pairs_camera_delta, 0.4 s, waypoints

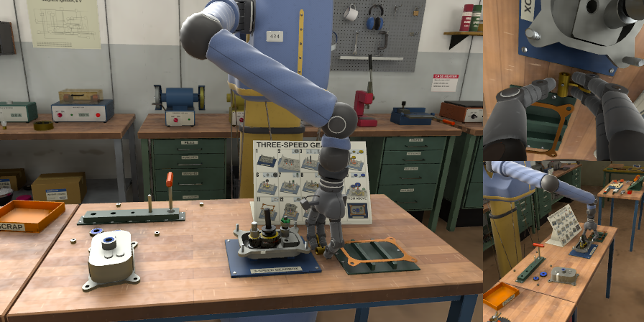R 228 239 1004, -3 95 32, -30 -31 90, 28, tips 0 -26 176, 15 25 178, -15 25 178. Base. Camera 552, 2 -95 -31

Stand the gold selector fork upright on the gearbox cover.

position x=-1 y=-1 z=+1 rotation rx=+0.1 ry=+0.0 rz=+0.0 grip=-4 thumb thumb_x=+0 thumb_y=+3 thumb_z=+1 index index_x=+0 index_y=-3 index_z=+0 middle middle_x=+0 middle_y=-3 middle_z=+0 | base forward=+0 left=+0 turn_left=+0.0
